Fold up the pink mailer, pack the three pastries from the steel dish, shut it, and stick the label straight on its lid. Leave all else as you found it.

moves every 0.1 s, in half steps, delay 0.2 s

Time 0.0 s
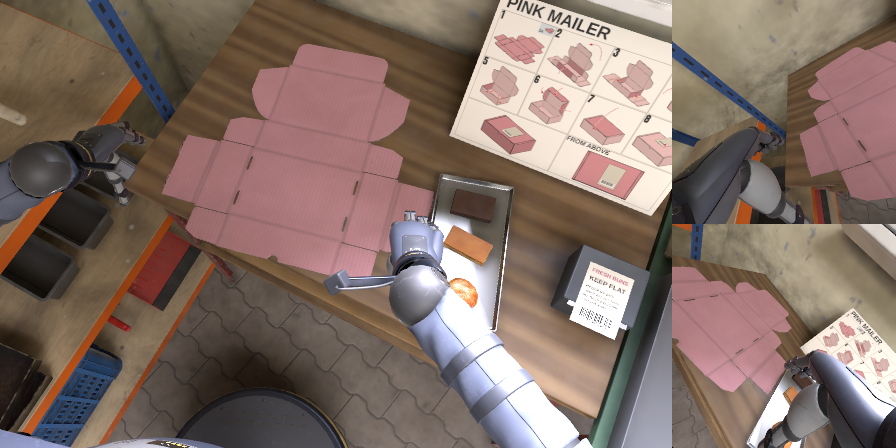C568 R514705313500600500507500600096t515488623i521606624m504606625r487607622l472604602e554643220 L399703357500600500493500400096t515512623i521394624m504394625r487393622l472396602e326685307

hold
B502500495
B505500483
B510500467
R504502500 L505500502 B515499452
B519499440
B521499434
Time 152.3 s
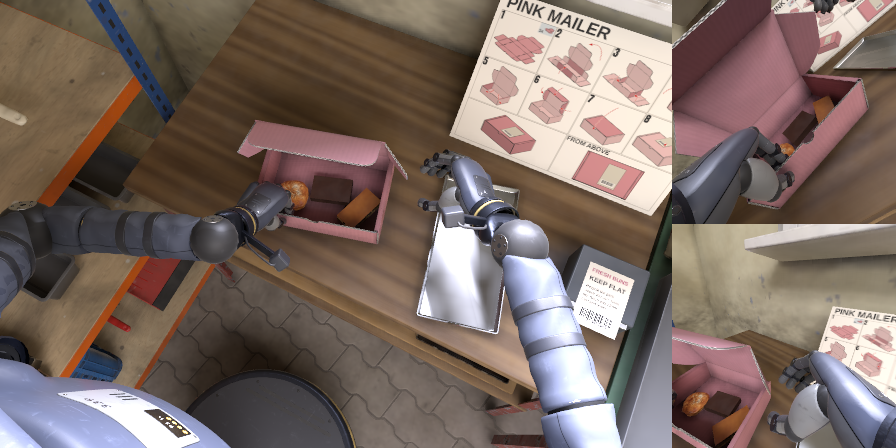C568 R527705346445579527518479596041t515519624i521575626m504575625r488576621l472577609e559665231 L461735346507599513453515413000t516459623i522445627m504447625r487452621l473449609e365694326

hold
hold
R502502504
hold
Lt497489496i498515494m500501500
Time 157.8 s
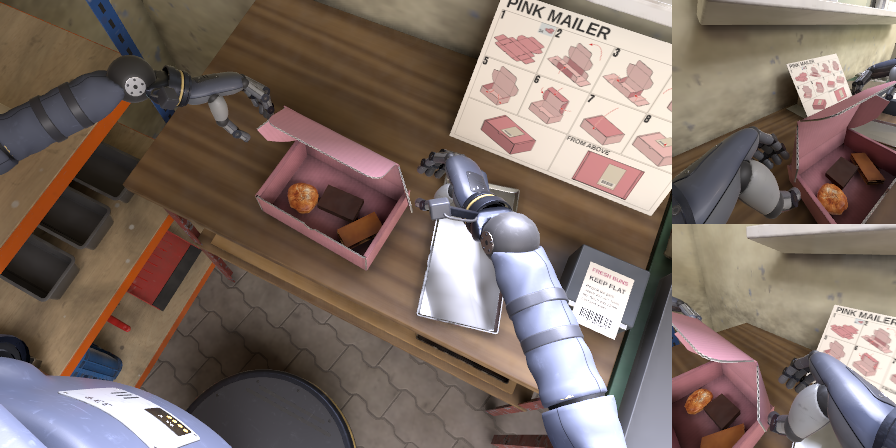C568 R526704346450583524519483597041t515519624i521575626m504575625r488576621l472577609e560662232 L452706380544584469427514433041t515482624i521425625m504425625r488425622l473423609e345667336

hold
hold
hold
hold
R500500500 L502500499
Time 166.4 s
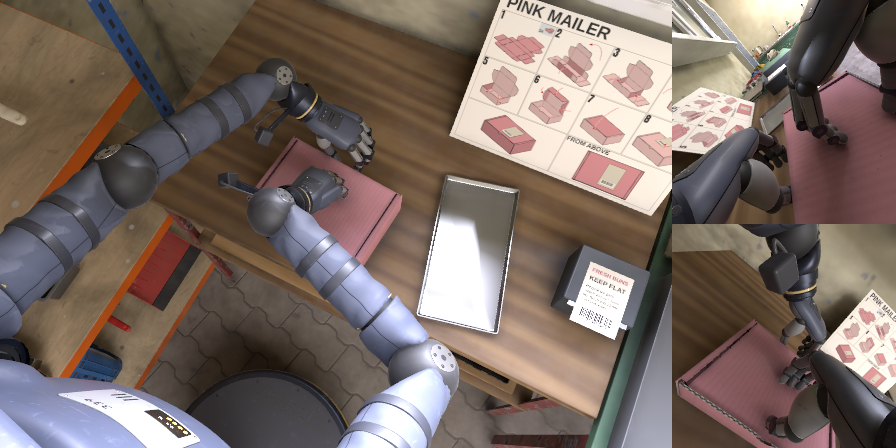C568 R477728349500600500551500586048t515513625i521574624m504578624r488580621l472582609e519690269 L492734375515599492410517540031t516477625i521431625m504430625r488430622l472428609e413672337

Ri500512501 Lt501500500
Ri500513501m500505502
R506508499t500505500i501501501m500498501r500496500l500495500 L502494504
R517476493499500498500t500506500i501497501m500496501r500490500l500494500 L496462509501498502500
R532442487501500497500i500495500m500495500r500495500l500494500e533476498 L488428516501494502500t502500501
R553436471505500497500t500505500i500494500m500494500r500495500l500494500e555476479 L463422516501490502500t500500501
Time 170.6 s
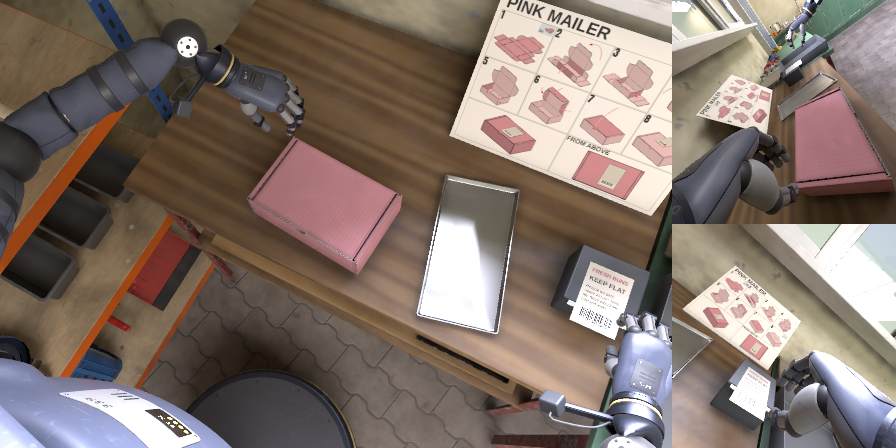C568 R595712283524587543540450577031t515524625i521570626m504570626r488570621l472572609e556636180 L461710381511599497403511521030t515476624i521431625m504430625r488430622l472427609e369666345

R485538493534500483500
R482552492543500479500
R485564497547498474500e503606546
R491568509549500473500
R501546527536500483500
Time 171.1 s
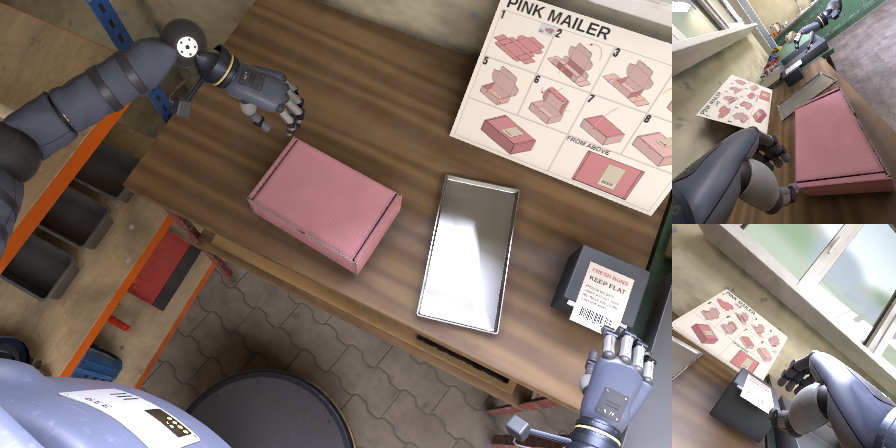C568 R592720281535565567530424558031t515524625i521570626m504570626r488570621l472572609e558648184 L461710381511599497403511521030t515476624i521431625m504430625r488430622l472427609e369666345

R512520534
R521502539
R519500540
R514500526
hold
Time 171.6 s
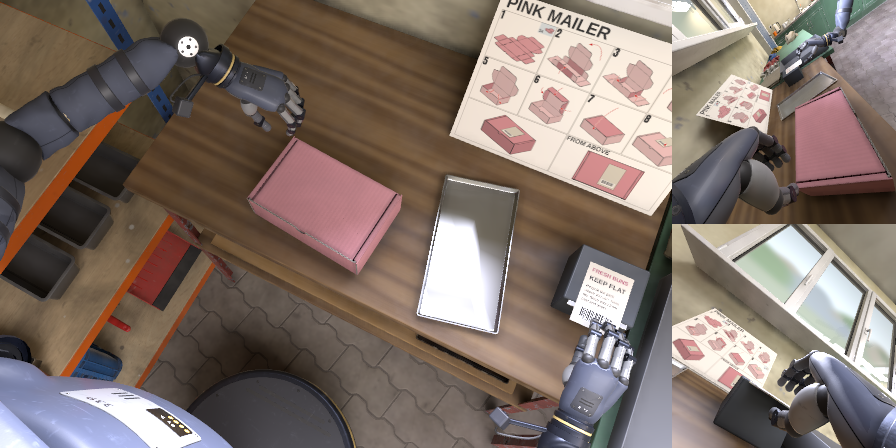C568 R593729288541542581519409537031t515524625i521570626m504570626r488570621l472572609e556669196 L461710381511599497403511521030t515476624i521431625m504430625r488430622l472427609e369666345

hold
hold
Rt500503500i500496500m500497500r500498500l500497500
Rt500506500i500494500m500495500r500495500l500495500
Ri500494500m500494500l500495500
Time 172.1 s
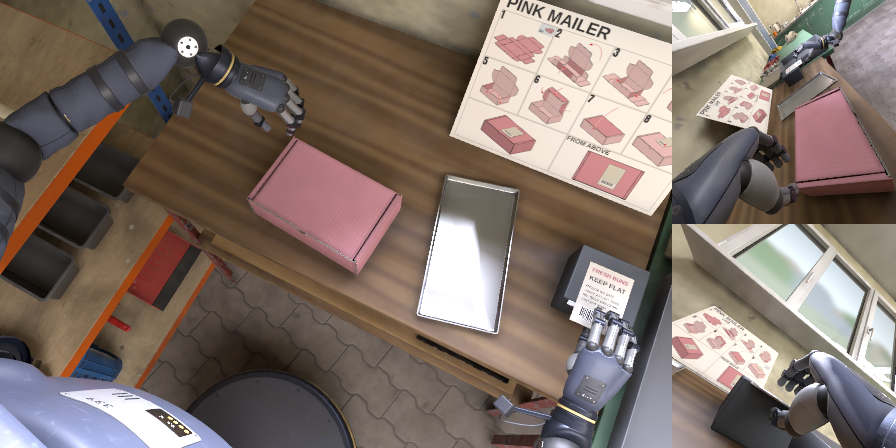C568 R595729292542542581520409537031t515524625i521570626m504570626r488570621l472572609e556670198 L461710381511599497403511521030t515476624i521431625m504430625r488430622l472427609e369666345

Rt499506500i500494500m500494500r500495500l500495500
Rt499505500i500494500m500494500r500495500l500495500
Rt500505500i500494500m500494500r500495500l500495500
Rt500506500i500493500m500494500r500495500l501495500
Rt500506500i500493500m500494500r500495500l501495500
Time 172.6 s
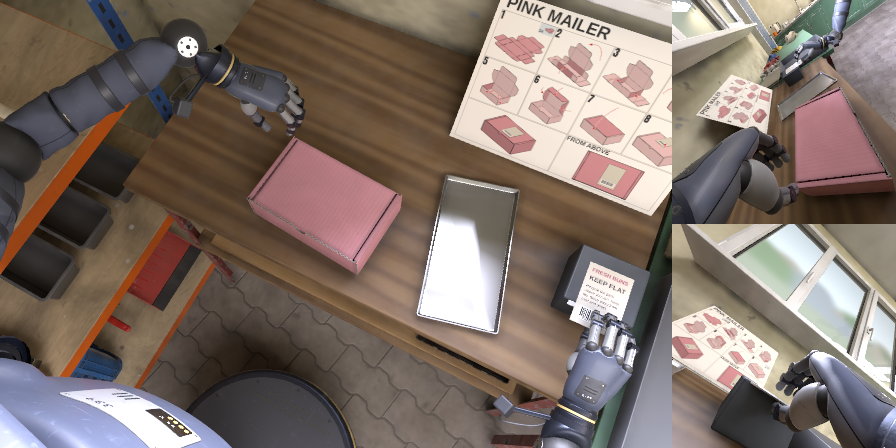C568 R595729292542542580520409537017t515531625i521562626m504563626r488564621l472566609e556670198 L461710381511599497403511521030t515476624i521431625m504430625r488430622l472427609e369666345

Rt500506500i500493500m500494500r500495500l500495500
Rt500506499m500494499r500495500l500495500
Rt500504498m500499499r500492500l500492500
R496492497t501511496i499492497m500498498r500492500l500492500
R493484492t502518493i498488495m501496498
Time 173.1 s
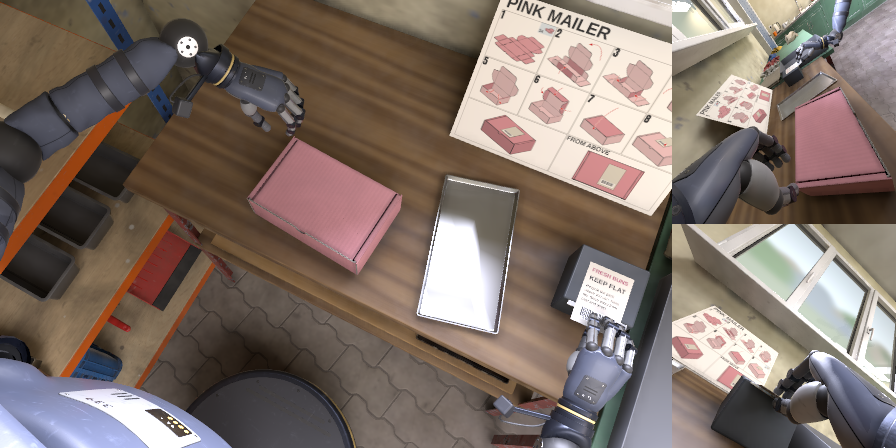C568 R595729292542542580520409537000t515539625i522553626m504553626r488556622l472557609e556670198 L461710381511599497403511521030t515476624i521431625m504430625r488430622l472427609e369666345

R493478488t503521491i498487494m501495497r500496498
R491474484r500496498
R493456488498500501500i500487495m500495498
R496434493495500503500t503518493
R498420496494500501500i500486494
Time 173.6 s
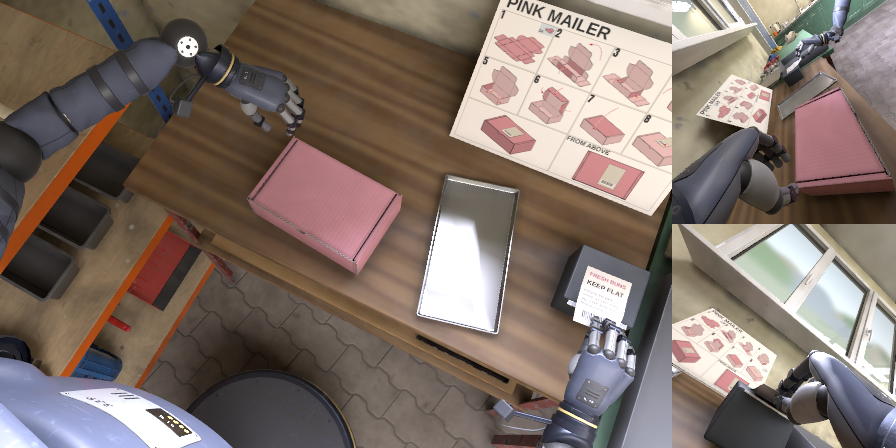C568 R594725290542542580520409537000t515542623i520552626m505553625r487548621l472549609e557666194 L461710381511599497403511521030t515476624i521431625m504430625r488430622l472427609e369666345

R495418496494500501500
R497418495493498504500m500493496
R497420495493498504500
R498446496496500502500
hold
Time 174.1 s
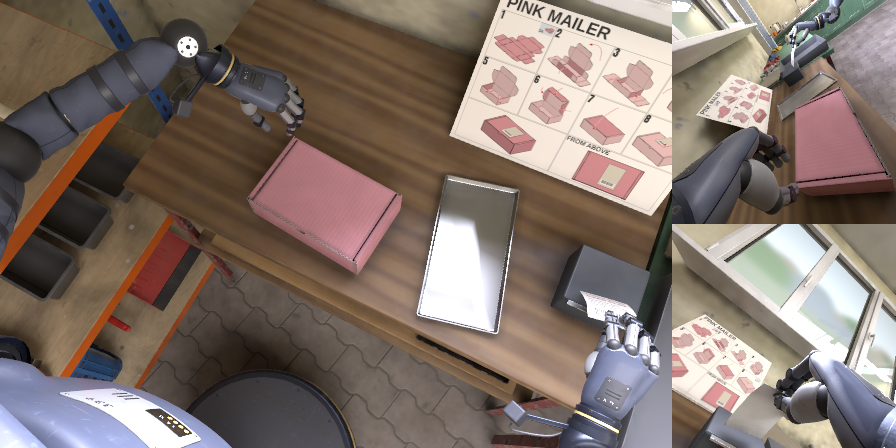C568 R593707288541547578521412542000t515542624i523551626m504554626r487546620l472549609e558648185 L461710381511599497403511521030t515476624i521431625m504430625r488430622l472427609e369666345

R500498500
hold
R498500501
R468502517
R428504539500502500500
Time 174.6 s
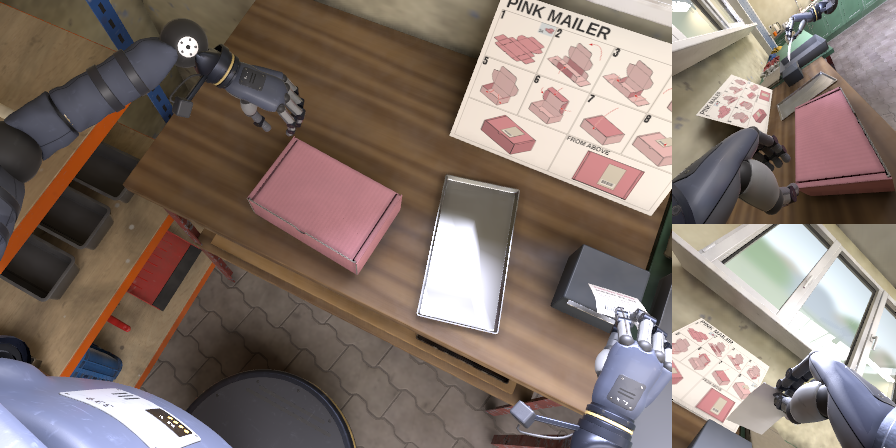C568 R593698287540550577523413544000t516542624i524551626m504553625r487546620l472549609e557642182 L461710381511599497403511521030t515476624i521431625m504430625r488430622l472427609e369666345

R408508553
R404508555500502500500
R405506552500502500500
R405506552e504552541
R405508552500502500500
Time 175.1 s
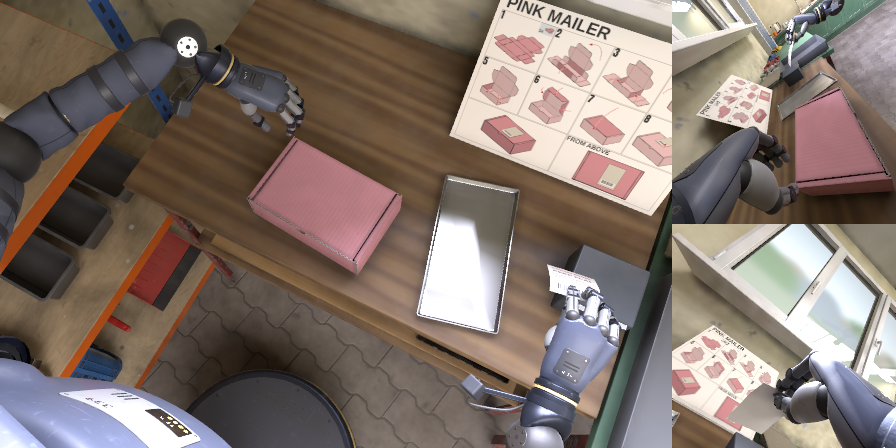C568 R577699296541550576523413544000t516542624i524551626m504553625r487546620l472549609e558650186 L461710381511599497403511521030t515476624i521431625m504430625r488430622l472427609e369666345

R406506554
R406508554500502500500
R405508552500502500500
R405508552e478572569
R405506552500502500500e472570574
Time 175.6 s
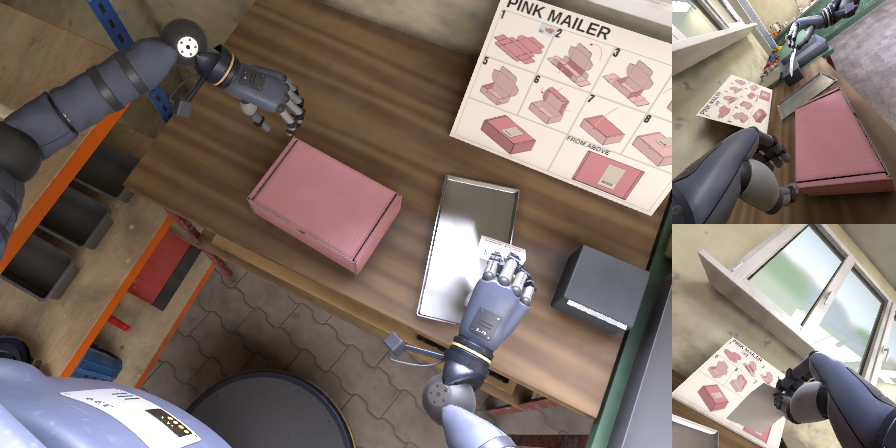C568 R552701310543550576524413543000t516542624i524551626m504553625r487546620l472549609e558667199 L461710381511599497403511521030t515476624i521431625m504430625r488430622l472427609e369666345

R406506554e463570577
R405508552500502500500e454568578
R405506552e447564579
R405506552500502500500e441558580
R405508552e434552579
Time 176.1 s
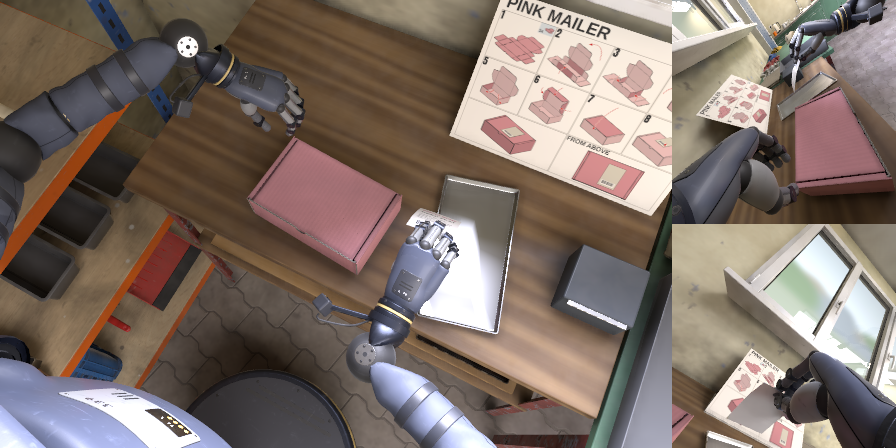C568 R524703326545550574525413543000t516542624i524551626m504553625r487546620l472549609e549687220 L461710381511599497403511521030t515476624i521431625m504430625r488430622l472427609e369666345

R405506552e429546578
R405506552500502500500t503518492i496486494m501492496e424540574
R407506551e420530571
R437504535
R477502512
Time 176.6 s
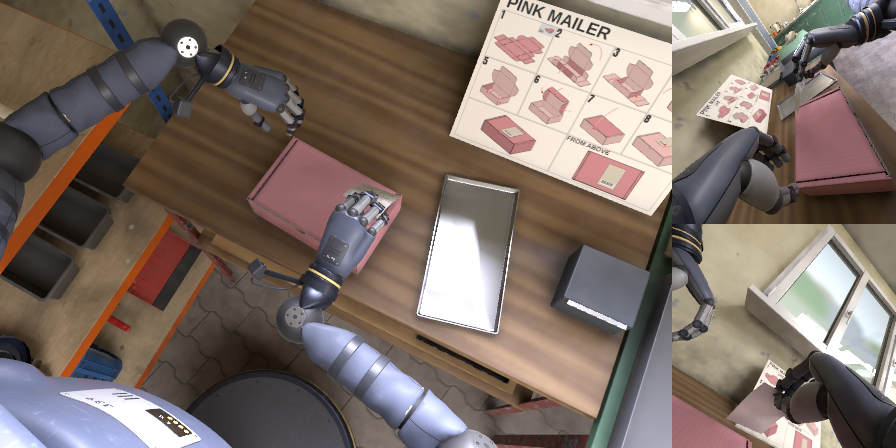C568 R498705341546550574526413542000t516542624i523551626m504553625r487546620l472549609e530701241 L461710381511599497403511521030t515476624i521431625m504430625r488430622l472427609e369666345

hold
hold
R501500497
hold
hold
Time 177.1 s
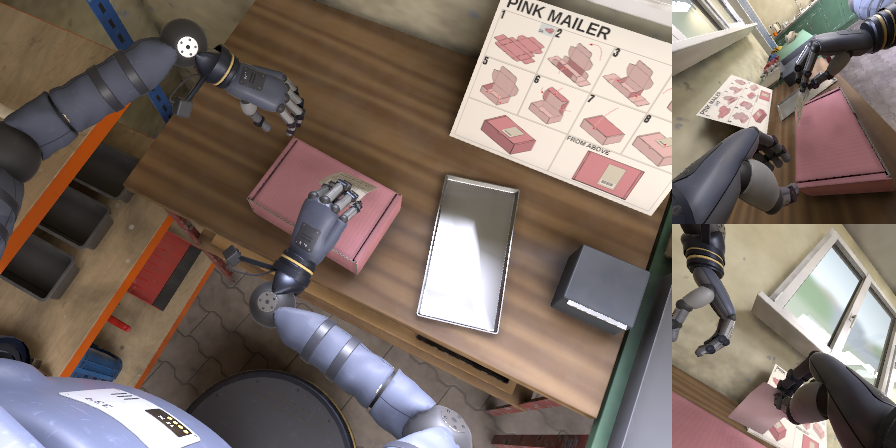C568 R490706345546550573526413542000t515542624i522551626m504553625r487546620l472549609e523703247 L461710381511599497403511521030t515476624i521431625m504430625r488430622l472427609e369666345

R500500500
hold
R500500500
hold
hold
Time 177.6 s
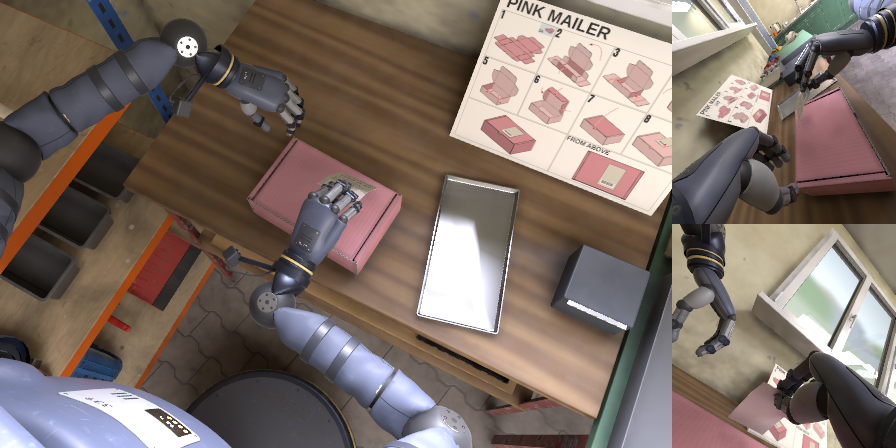C568 R490706345546550574526413542000t515542624i522551626m504553625r487546620l472549609e523703247 L461710381511599497403511521030t515476624i521431625m504430625r488430622l472427609e369666345

R463502520500502500500
R433506537
R443504529e449506540
R473502513
R495500503
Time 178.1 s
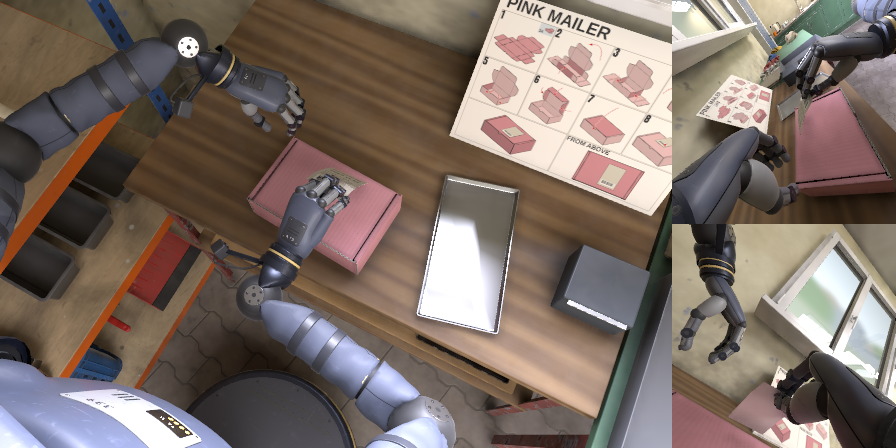C568 R483707349547550573527413542000t515542624i522551626m504553625r487546620l472549609e516705252 L462710381511599497403511521030t515476624i521431625m504430625r488430622l472427609e369666345

hold
hold
hold
hold
hold
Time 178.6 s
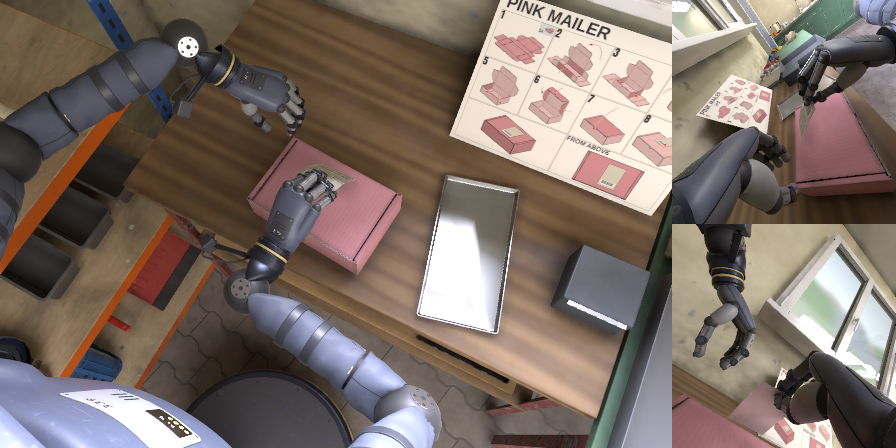C568 R479707351547550573526413542000t515542624i522551626m504553625r487546620l472549609e513704254 L462710381511599497403511521030t515476624i521431625m504430625r488430622l472427609e369666345

hold
R504498500
hold
R500500500
hold
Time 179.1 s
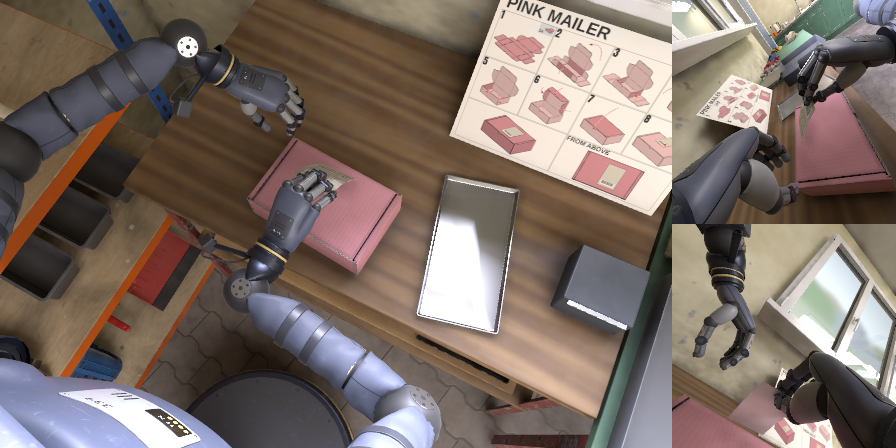C568 R479707351547550573526413542000t515542624i522551626m504553625r487546620l472549609e514704254 L461710381511599497403511521030t515476624i521431625m504430625r488430622l472427609e369666345

hold
R504514507500504500500t503517493 L513506486502506504500
R504528511 L526514472503514505500
R498536501500502500500 L532518467502518508500
R489538483 L530518468502520508500
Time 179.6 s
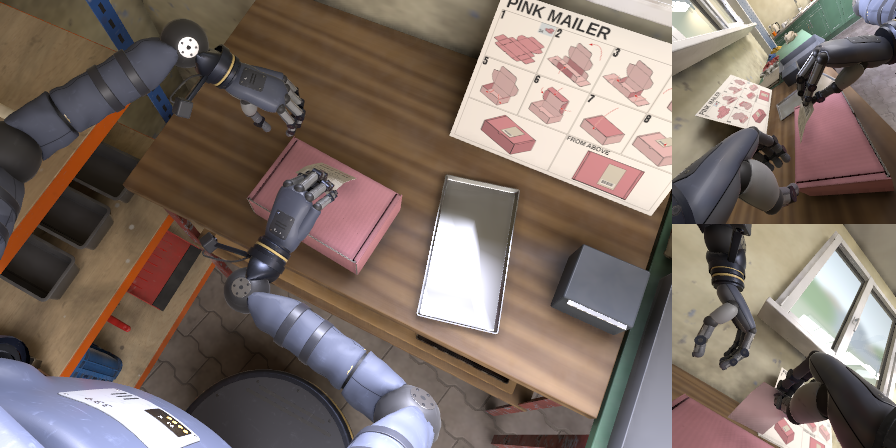C568 R480707351547550573527413542000t515542624i522551626m504553625r487546620l472549609e513705254 L461710381511599497403511521030t515476624i521431625m504430625r488430622l472427609e370666345

R484540475 L529516466502520508500
R484540475 L529514466504518507500
R486538478496500502500e490510490 L531516465504518507500
R490536482493500504500e493508492 L532518467502518508500
R494530489490500508500e493506492 L538524470
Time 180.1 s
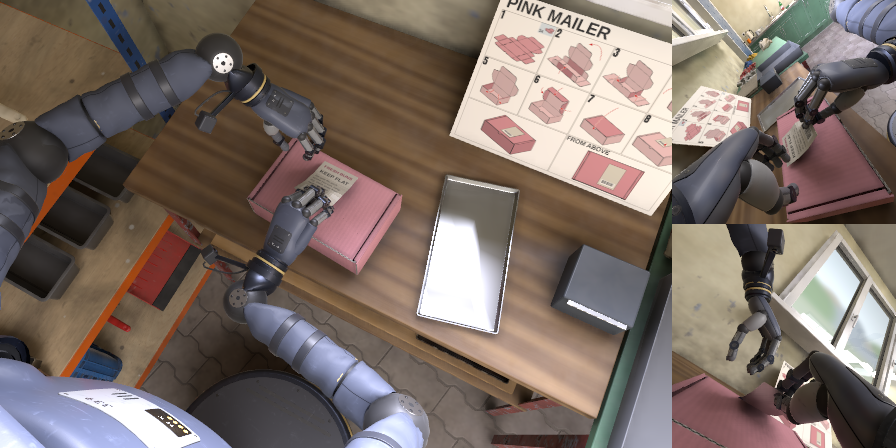C568 R477718348548550572527413542000t515542624i522551626m504553625r487546620l472549609e509708251 L470715371503600499408503539030t515476624i521431625m504430625r488430622l472427609e379667345

R496522493490500508500 L544530469
R498510496493500504500 L546532468500500500500
Rm500494497r501497499 L544532472
R500502500 L527534483
L510536492
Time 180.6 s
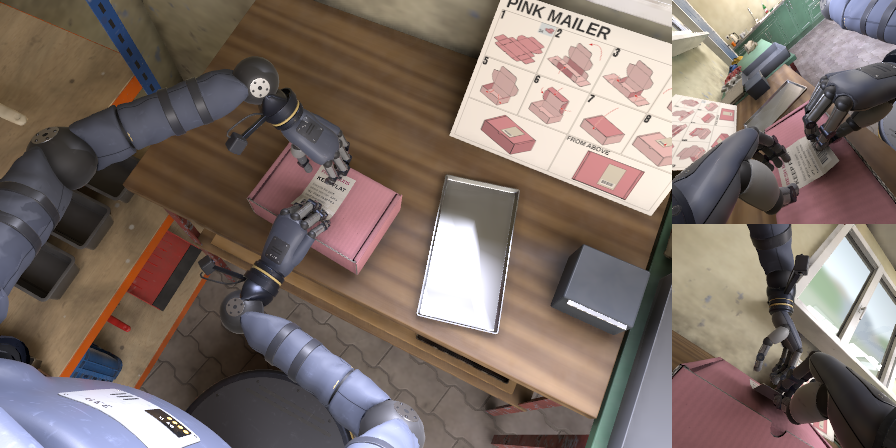C568 R475725345546557569531418547000t516541624i522551626m504553625r487548621l472549609e508709249 L481722362499600500412499547030t515476624i521431625m504430625r488430622l472427609e390670344

Rt502517493r501495498 L500536500
L496540502i500498501
L496542502m500498501
Li500497501
L495542503t500495500i500499501m500500501
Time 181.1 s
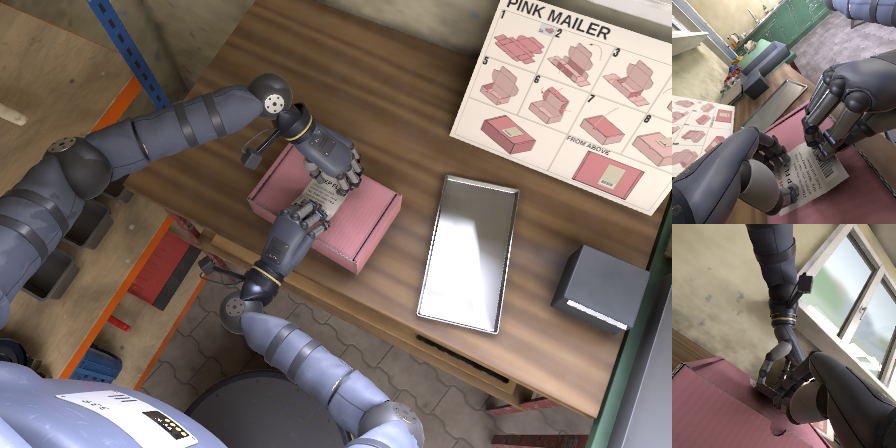C568 R475725345546557568531418548000t516541624i522551626m504552625r487547621l472549609e508709249 L485727359500600500411500546030t516476624i521432624m504431625r488430622l472427609e394673342

Lt500491499i500501500m500501500
R502500504497500504500t501513495i498489495m501496498
R506494511490498508500t500505499i499496499m500499500r500499499
R510486515480498513500t500499500i500501500m500501500r500501500l500501500 Lt500492499
R514482517468498520500t500498500i501503500m499502500r500502500l500503500
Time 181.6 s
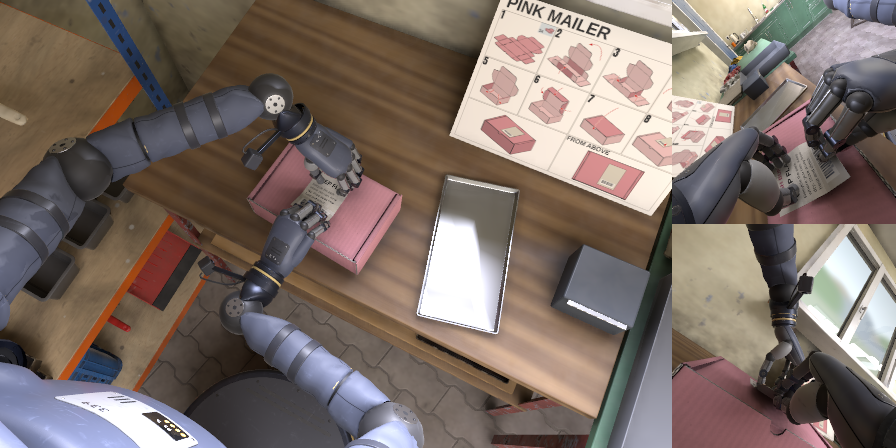C568 R475725345545557568531418548000t516541624i521551626m504552625r487547621l472549609e508709249 L485727359500600500411500547029t516477624i521433624m504432624r488430622l472427609e394673342

R513484520459500525500t500497500i501506501m500504500r500504500l500504500e510488518 Lt500493499
R512486518456500528500t500497499i501506500m500505500r500505500l500505500e505486525
R510490515455500529500t499491499i500515499m500509500r500515501l500514500e498488529
R503494505456500528500t499490499i499510499l500512500e491490525 Le496508497
R494498494462500526500t498491500i499508500r500510500
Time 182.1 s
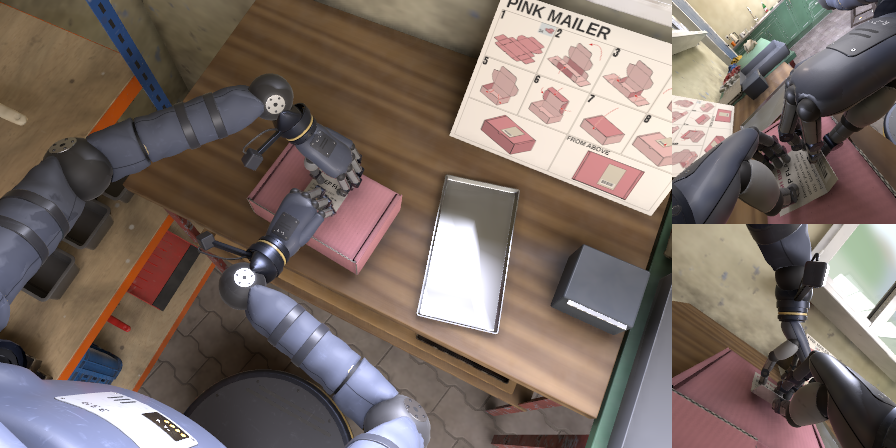C568 R477722347531582548544443569004t516536625i522553627m504556625r487551621l472553609e510707252 L485727359500600500411500546029t516477624i521432624m504432624r488430622l472427609e394673342

R485500481469500519500t498493500l500504500
R476498468480498513500t497491501
R475494459489500506500t499500501l500501500 Lt498494500
R477496462t500504501
R486500478t501505500
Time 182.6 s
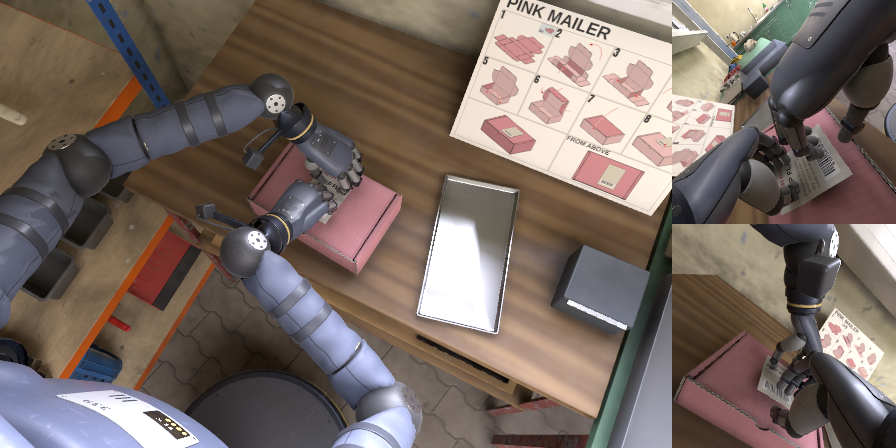C568 R474722344513597521552476582022t515527624i521564626m504563625r487564622l472566609e507706256 L485728360500600501411500546026t518474623i521434624m504433624r488430622l472427609e394672343

R496502493 Lt499496500m500499501
Lt498497500i500500501
R503504505 Lt498498500i500499501m500499501
Lt498499500m500498501
Lt498499500i500498501
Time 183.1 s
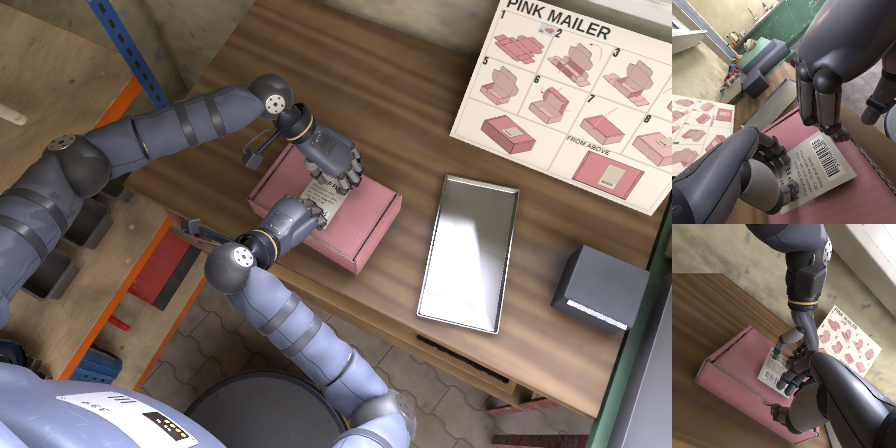C568 R470720336512598518553478582019t515530624i521564626m504563625r487564622l472566609e505708254 L485727360500600501411500546025t517474623i521434624m504433624r488430622l472427609e394672343

Lt498500501
Li500497501
R504504507 Lt498501501
R506506511e507496505
R506506511 Lm500498501
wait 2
